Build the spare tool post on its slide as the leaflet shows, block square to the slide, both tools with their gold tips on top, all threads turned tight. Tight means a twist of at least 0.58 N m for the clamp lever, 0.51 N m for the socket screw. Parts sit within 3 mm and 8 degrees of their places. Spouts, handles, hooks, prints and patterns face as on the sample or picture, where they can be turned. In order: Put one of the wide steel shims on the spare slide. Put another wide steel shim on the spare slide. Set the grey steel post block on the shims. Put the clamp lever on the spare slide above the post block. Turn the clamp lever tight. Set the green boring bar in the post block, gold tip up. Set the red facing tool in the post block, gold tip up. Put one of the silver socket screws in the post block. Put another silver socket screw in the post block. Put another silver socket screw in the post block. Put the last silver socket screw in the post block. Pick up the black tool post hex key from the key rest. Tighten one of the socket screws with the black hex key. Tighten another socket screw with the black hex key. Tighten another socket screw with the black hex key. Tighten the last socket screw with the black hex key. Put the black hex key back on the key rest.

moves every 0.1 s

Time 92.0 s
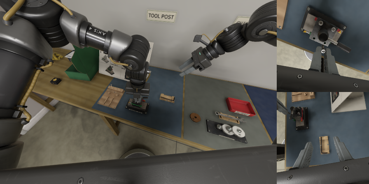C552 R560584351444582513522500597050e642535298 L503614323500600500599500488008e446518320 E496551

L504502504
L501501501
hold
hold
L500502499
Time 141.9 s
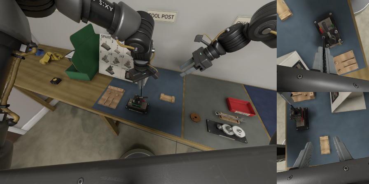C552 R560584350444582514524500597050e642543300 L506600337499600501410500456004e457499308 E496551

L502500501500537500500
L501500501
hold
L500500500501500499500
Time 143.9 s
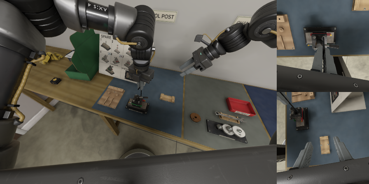C552 R560583350444582514524500597050e642543300 L506598334500600499589500455004e450510315 E496551

L504500498500438500500e502504502
L504500499500438501500e504501500
L504499500500438501500e504498499
L504500501500438500500e502502501
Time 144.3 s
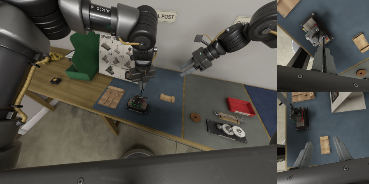C552 R560584350444582514524500597050e642543300 L508599333500600499591501542004e451512316 E496551

L504500502500439500500e502500499
L503500503500438500500e501503501
L502499504500438500500e501500500
L501500504500438500500e500502501
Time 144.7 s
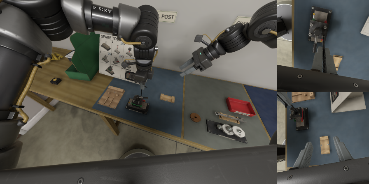C552 R560584350444582514524500597050e642543300 L509599335501600500525500597004e451512316 E496551

L500500503500439500500e500499499
L500500504500438500500e500500500
L499500504500438500500e499498499
L498500503500442499500e498503502
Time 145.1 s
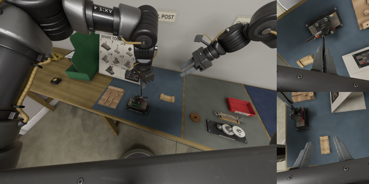C552 R560584350444582514524500597050e642543300 L509599336501600501441500580004e452512316 E496551

L498503501500463500500
L499505500
L500505500500504500500
L501503500500515499500
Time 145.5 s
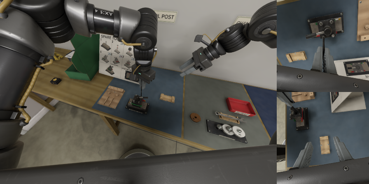C552 R560584350444582514524500597050e642543300 L509600337501600500428500570004e452514317 E496551

L501501498500533499500
L502500497500550500500
L501500496501559500500
L501500496501560500500
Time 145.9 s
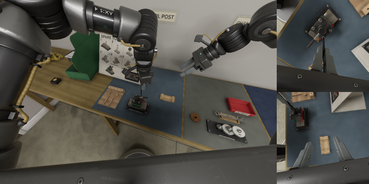C552 R560584350444582514524500597050e642543300 L509600335501600500491500600004e452511316 E496551

L500500496500560500500
L499500496500561500500
L498500497500561500500e503485491
L497500497500561500500
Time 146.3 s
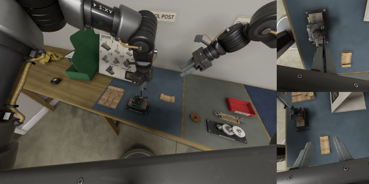C552 R560584350444582514524500597050e642543300 L509600334500600499570501571004e454507313 E496551

L496500498501560500500
L496500499501560500500e505486489
L496500500500560500500e507486489
L496500501500561500500e508487489
